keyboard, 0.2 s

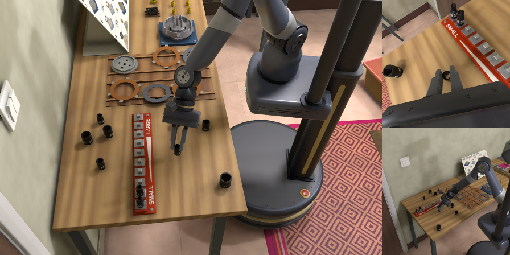R -33 976 692, -15 76 -63, -98 -1 22, 18. Base. Camera 1045, 1 79 62, 100 -1 0

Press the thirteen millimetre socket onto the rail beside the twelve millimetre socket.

> a30 r14 s27 e4 x18
